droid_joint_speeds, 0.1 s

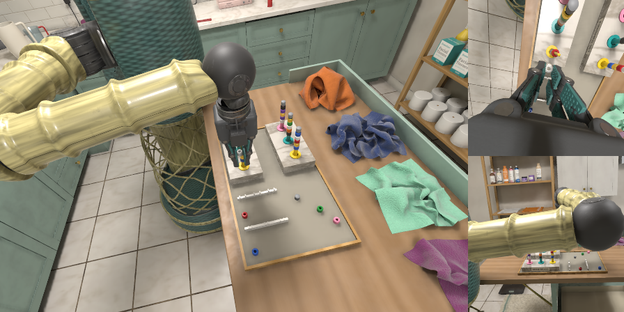R joints 98 26 91 114 104 89 -74, 580 69 963, -10 4 -99, 32 95 0, 13. Torso joints 563. Camera 932 -66 1383, -63 21 -75, 43 90 -11

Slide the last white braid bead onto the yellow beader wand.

[0.12, -0.07, 0.08, 0.07, 0.13, 0.02, 0.23, 1.00, 0.003]
